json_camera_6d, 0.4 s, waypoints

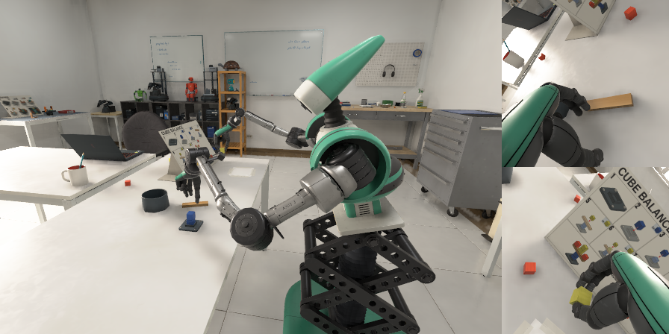R -160 -100 1376, 0 95 32, -100 2 -6, 20, tips 15 28 124, 23 62 126, 6 63 125, -10 43 56, -22 42 51. L -228 116 981, 1 95 32, 61 25 -76, 60, tips 15 -9 124, 24 -84 126, 6 -84 125, -10 -40 66, -22 -40 59. Base. Camera 497, 0 -95 -32
{"right": {"position": [-0.160, -0.100, 1.376], "rotation": [0.065, 0.321, -0.945, -0.998, 0.017, -0.063], "gripper": 0.020, "thumb": [0.015, 0.028, 0.124], "index": [0.023, 0.062, 0.126], "middle": [0.006, 0.063, 0.125], "ring": [-0.010, 0.043, 0.056], "little": [-0.022, 0.042, 0.051]}, "left": {"position": [-0.228, 0.116, 0.981], "rotation": [0.794, -0.197, 0.574, 0.607, 0.247, -0.755], "gripper": 0.060, "thumb": [0.015, -0.009, 0.124], "index": [0.024, -0.084, 0.126], "middle": [0.006, -0.084, 0.125], "ring": [-0.010, -0.040, 0.066], "little": [-0.022, -0.040, 0.059]}, "base": [0.000, 0.000, 0.000]}

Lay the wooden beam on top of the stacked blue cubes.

{"right": {"position": [-0.160, -0.100, 1.376], "rotation": [0.065, 0.320, -0.945, -0.998, 0.017, -0.063], "gripper": 0.005, "thumb": [0.017, 0.040, 0.121], "index": [0.023, 0.056, 0.124], "middle": [0.006, 0.058, 0.123], "ring": [-0.010, 0.043, 0.056], "little": [-0.022, 0.042, 0.051]}, "left": {"position": [-0.235, 0.102, 1.042], "rotation": [0.984, -0.060, 0.165, 0.176, 0.317, -0.932], "gripper": 0.060, "thumb": [0.015, -0.010, 0.124], "index": [0.024, -0.084, 0.126], "middle": [0.006, -0.083, 0.125], "ring": [-0.010, -0.040, 0.066], "little": [-0.022, -0.040, 0.059]}, "base": [0.000, 0.000, 0.000]}
